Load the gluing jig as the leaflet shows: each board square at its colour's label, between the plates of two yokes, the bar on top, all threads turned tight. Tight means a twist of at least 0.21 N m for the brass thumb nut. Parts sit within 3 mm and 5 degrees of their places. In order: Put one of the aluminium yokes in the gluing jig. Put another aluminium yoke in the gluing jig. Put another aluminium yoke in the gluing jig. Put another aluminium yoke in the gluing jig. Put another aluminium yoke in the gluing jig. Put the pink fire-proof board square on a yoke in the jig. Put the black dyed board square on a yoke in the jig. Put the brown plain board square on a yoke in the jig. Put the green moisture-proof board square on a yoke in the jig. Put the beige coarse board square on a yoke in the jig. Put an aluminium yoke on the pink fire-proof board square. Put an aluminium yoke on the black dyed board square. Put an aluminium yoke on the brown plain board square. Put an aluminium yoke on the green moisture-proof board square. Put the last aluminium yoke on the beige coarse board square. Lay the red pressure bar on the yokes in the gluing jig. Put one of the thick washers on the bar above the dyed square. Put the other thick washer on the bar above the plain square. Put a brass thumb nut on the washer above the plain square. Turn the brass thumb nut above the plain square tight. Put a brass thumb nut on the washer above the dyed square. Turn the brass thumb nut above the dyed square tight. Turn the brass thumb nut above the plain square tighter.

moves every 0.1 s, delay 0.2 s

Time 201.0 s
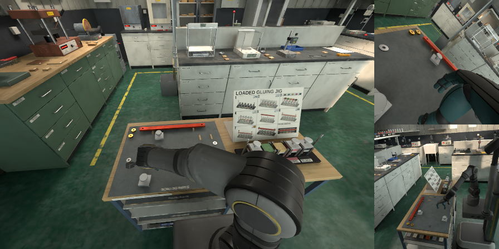C542 R464635333501600500500500600056t513505605i518574605m504574605e526551272

R468514480
R481510490
hold
hold
hold
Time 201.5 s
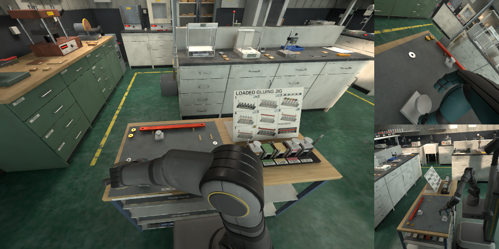C542 R452640325500600500501500600056t513505605i518574605m504574605e518553277

hold
R501509500
R501519500
R501528500
R501530501
R501527501
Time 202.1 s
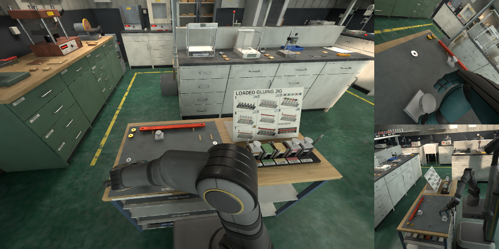C542 R451646325500600500501500600056t513505605i518574605m504574605e516554278

R501521501
R501513500
hold
hold
hold
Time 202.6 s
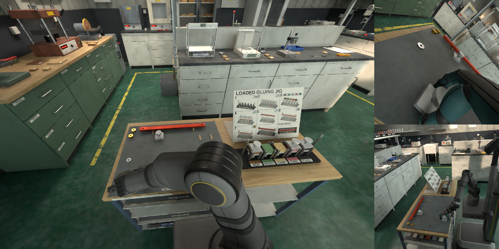C542 R452653325500600500501500600056t513505605i518574605m504574605e513557281

Rt500502500i500497500m500497500
Rt500505500i500495500m500495500
Ri500495500
Rt500504500i500495500m500495500
Rt500504500i500495500m500495500
Rt500501500i500499500m500499500
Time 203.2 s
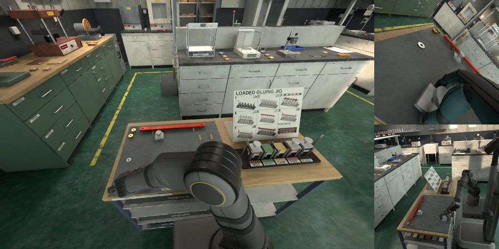C542 R452653325500600500501500600047t513508605i518568605m504568606e513557281

Rt500507500i499497500m500499500
Rt501514498i499493499m500497499
R501498501t501518498i499490499m500495499
R505491503
R512481507t501517498i500488499m500493499
R526473516
R539469527
R548470537
R551471544500499500500
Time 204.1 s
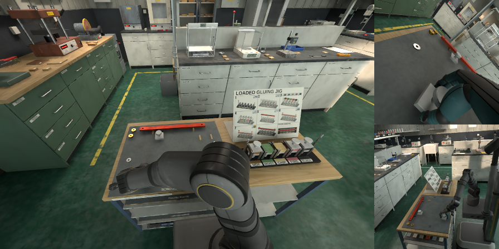C542 R456647328500600500501500600045t513510605i518568606m504568605e519553278

R551473548
R550474550
R550476551
R550477551501499500500
R551477551
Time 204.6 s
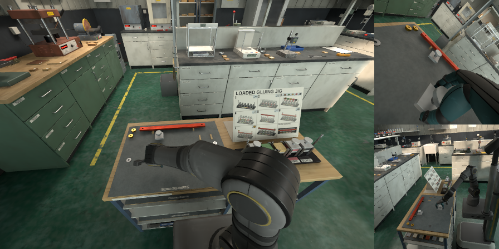C542 R476636346500600500500500600045t513510605i518568606m504568605e529550273

R553478549501498500500
R555478547
R557479544500498500500
R560479539
R563479534500498499500
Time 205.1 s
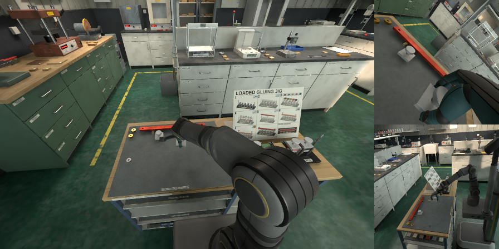C542 R497627366499600500498500600045t513510605i518568606m504568605e533550275

R567480526
R569481519
R571483510501498500500
R572484503
R573486496t500517497
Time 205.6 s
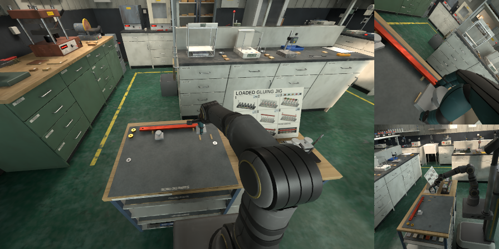C542 R524619378500600500497500600045t513510605i518568606m504568605e536551277

R573488490500499500500
R572491485499498499500
R571493481
R571495478500498499500
R571497477
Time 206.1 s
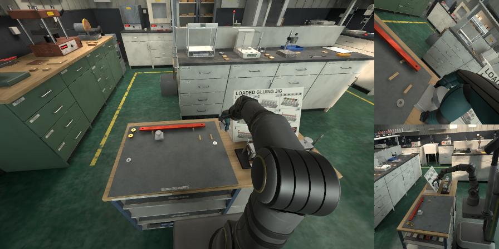C542 R553614375500600500494500600045t512510604i518567606m504568605e540550275

R570501476500499500500
R570506477
R569513480500499500500
R567521483
R558534489500499500500
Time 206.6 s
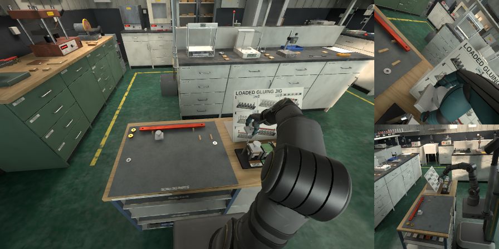C542 R582614366500600500493500600045t512510604i518567606m504568605e545551277

R547544494
R530546498
R516539500
R505525500
R501512500500500499500
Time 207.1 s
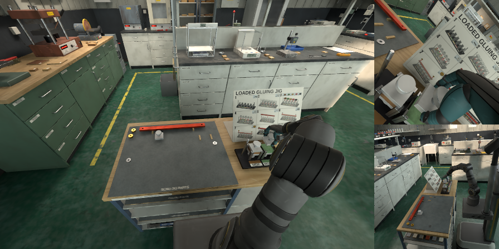C541 R602629362499600500491500600045t512510604i518567606m504568605e554556286

hold
hold
hold
hold
hold
hold
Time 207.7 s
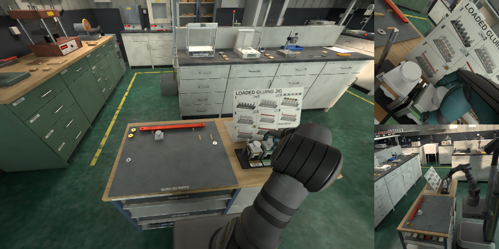C542 R603634362500600500491500600045t512510604i518567606m504568605e556557287

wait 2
R499502501499500501500
R499504501t502518497
R499505501
R500505501
R500505501
R500505501
R500505500
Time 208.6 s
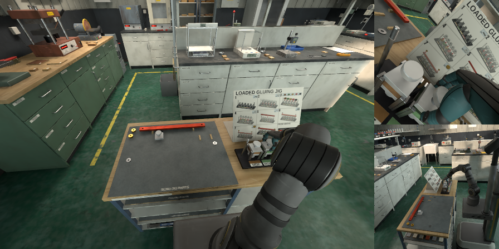C541 R602635362499600499491501600045t513510604i518567606m504568605e556557288

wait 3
R499501501t501513499i500491499m500495499
Rt500504500i500497500m500498500
Rt500499500i500501500m500501500
Rt500499500i500502500m500502500
Rt500499500i500502500m500502500
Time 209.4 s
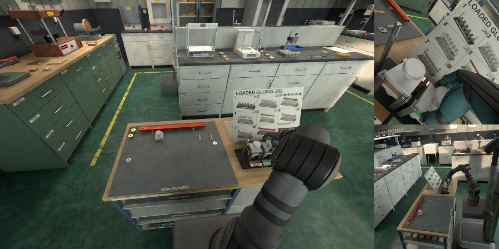C542 R603637362499600500491500600047t512508604i518568606m504568606e556558288

R500500500t500498500i500503500m500503500
Rt501496500i500505500m500504500
Ri500504500
Rt501498500
hold
R500498501t500501500
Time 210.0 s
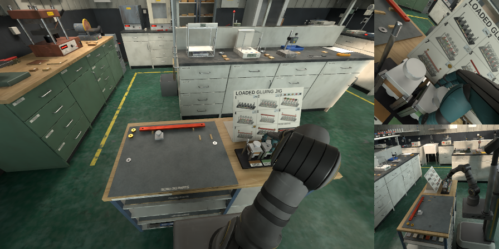C542 R603637362499600499491501600056t513504604i518574606m504573606e556558288

R500488500
R499475501
R494459502
R485449504
R468451507
R451461511
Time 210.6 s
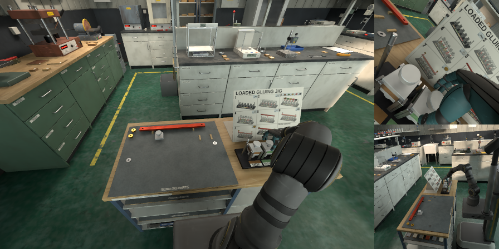C541 R601628363499600500491500600056t513505604i518574606m504573606e553555285

R437475515
R431486516500499501500
R428493517
R428498517
R428501517500499500500
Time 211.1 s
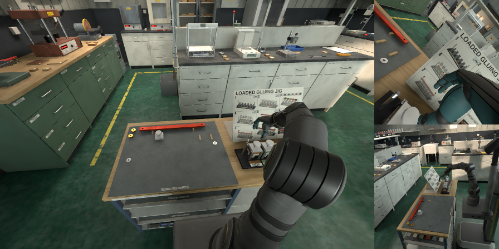C542 R580616367499600500491500600056t513505604i518574606m504573606e544551277

R428503517
R428506516500498500500
R428507516
R428509516
R428509517500499500500
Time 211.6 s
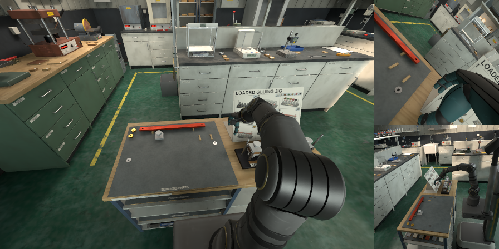C542 R551617374499600499490501599056t513505604i518574606m504573606e539550275

R429510517
R429512517500499500500
R430513516
R429514516501499501500
R429514516501499501500
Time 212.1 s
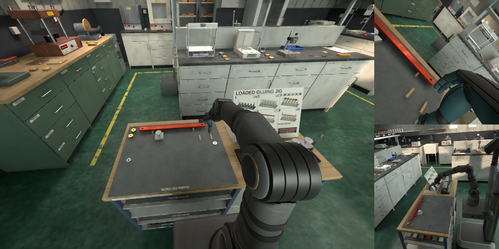C542 R522621381500600499488501599056t513505604i518574606m504573606e535552282

R430515516
R430516516500499500500
R430517516
R430518516501499500500
R431519516501499500500
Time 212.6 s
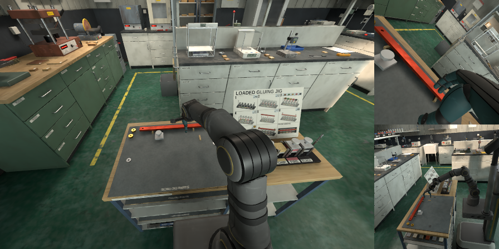C542 R492627387500600499487501599056t513505604i518574606m504573606e525558293

R434521516
R437522515
R449522512
R463519508
R480513505
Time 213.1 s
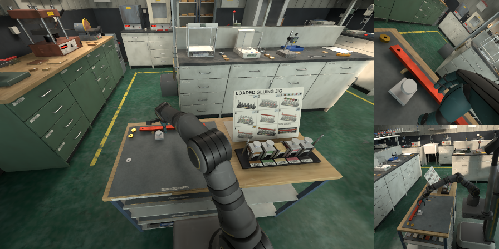C542 R465636394500600499486501599056t513505604i518574606m504573606e510572304

R491506502
hold
hold
hold
hold
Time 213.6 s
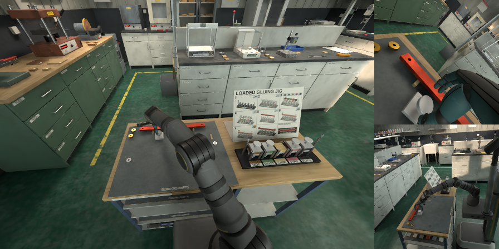C542 R457640395500600500486500599056t513505604i518574606m504573606e506576306

hold
hold
R502499501
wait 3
R501509500
R501519499
R501529499
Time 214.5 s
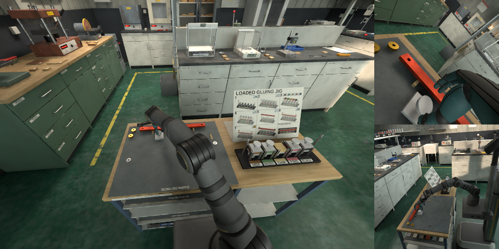C542 R457641396500600500486500599056t513505604i518574606m504573606e507576306

R501530500
R501527500
R501521500
R501513500
hold
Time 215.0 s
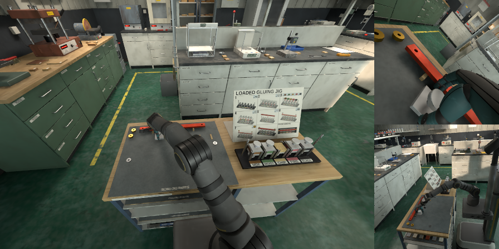C542 R457650396500600501486499599056t513505604i518574606m503573605e505579307

hold
hold
R502512500
R502514500496499499500
R502517500495499499500m500501501
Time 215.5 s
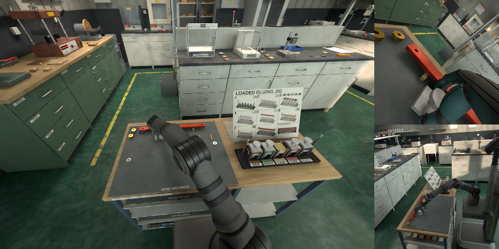C542 R457651396499600503486497599056t513505604i518574606m503573605e504579307

R502519500
R502519500494500499500
R502519499
hold
R502519499m501502502
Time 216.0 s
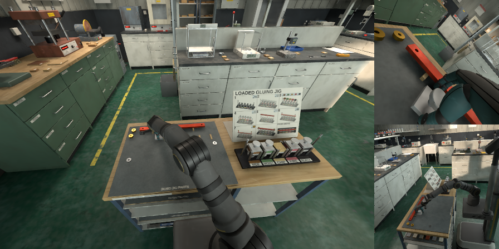C541 R456650397500600504485496599055t513505604i518574606m503573604e503579308

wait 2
Rt500505500i500496500m500496501
hold
Rt500505500m500496501
Rt499500500i500496500m500496501
Rt500499500i500496500m500496501
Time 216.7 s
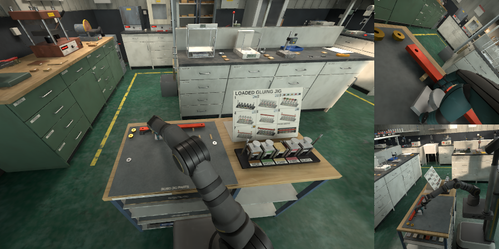C541 R456650397500600505485495599049t513509604i518570606m503571604e503579308

Ri500496500
Ri500495500m500496501
Ri500495500
Ri500494500
Ri500494500m500501502
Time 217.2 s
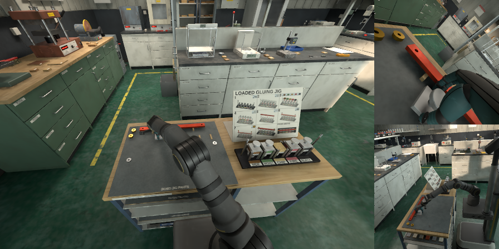C541 R456650397500600504485496599047t513508604i518564606m503571604e503579308

Ri500493500
Ri500493500
Ri500495499
Rt500507500i500494498m500499501
Rt501513499i500491497m500497500
Rt501519498i499488497m501495500
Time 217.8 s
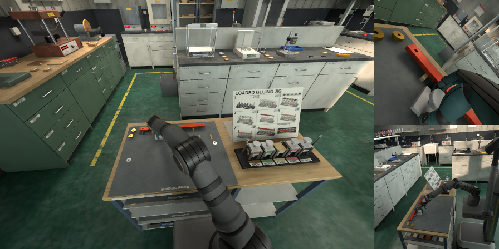C541 R456650397499600504485496599045t513507604i518559606m503571604e503579308

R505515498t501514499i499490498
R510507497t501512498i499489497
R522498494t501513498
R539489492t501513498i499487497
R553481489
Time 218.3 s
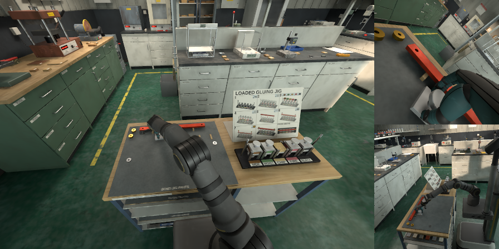C542 R458651397500600501485498599038t513513604i518560606m504567604e505578308

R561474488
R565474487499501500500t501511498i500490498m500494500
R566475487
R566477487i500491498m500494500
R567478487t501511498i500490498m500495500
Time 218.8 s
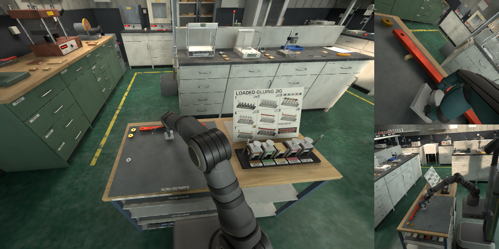C542 R480643391500600499486501599022t513522603i517550604m504563604e519564300

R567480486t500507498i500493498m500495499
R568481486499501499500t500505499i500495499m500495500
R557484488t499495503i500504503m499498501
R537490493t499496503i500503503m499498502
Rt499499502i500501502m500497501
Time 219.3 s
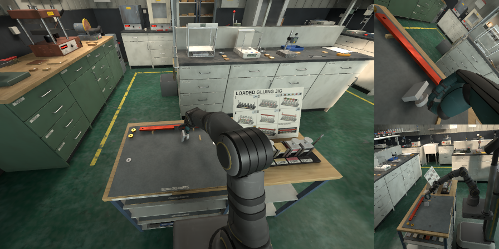C542 R507635385500600499486501599004t513532602i518540603m504556604e532555290

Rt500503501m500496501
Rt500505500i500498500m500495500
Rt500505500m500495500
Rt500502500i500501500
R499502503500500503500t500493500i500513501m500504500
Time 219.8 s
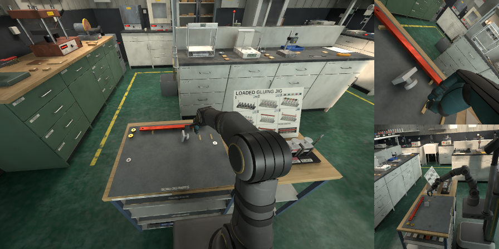C542 R513633384501600498487502599002t513532605i518542606m503551606e534555289

R498504507499500507500t500486500i501516500m500511500
R497506509499500512500t500482500i500519500m500516500
R498508510498500517500t500483500i500517499m500515500
R499508509498500521500m500510500
R500509508497500523500
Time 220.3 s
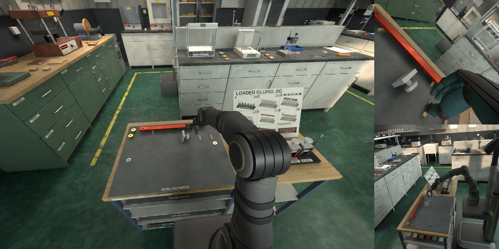C542 R512634386493600497487502599029t513519605i518559606m503561606e536556292

R501508507498500523500
R500508507498500523500
R501508507498500523500
R500508506497500523500
R500508506497500523500
